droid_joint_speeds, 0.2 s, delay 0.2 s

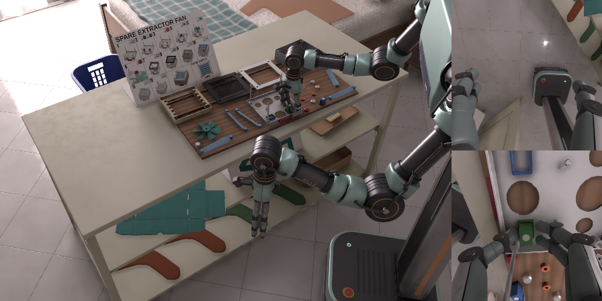R joints 13 14 77 12 -90 47, 488 -340 43, 0 -1 -100, 64 -77 1, 24, tips 0 -21 145, 12 20 146, -12 20 146. L joints 21 14 94 15 -115 91, 512 318 193, 0 0 -100, 0 -100 0, 126, tips 0 75 145, 12 -74 147, -12 -74 147. Torso joints 853. Base. Camera 442 1077 1214, 15 -68 -71, -98 -20 -2

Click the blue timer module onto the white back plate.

[-0.04, 0.07, 0.39, 0.08, -0.30, 0.03, 0.78, 0.000, 0.000, 0.000, 0.000, 0.000, 0.000, 0.000, 0.000, 0.000, 0.00, 0.00, 0.00, 0.00, 0.00, 0.00, 0.00, 0.000, 0.000, 0.000, 0.000, 0.000, 0.000, 0.000, 0.000, 0.000, 0.000, 0.000, 0.000, 0.00]
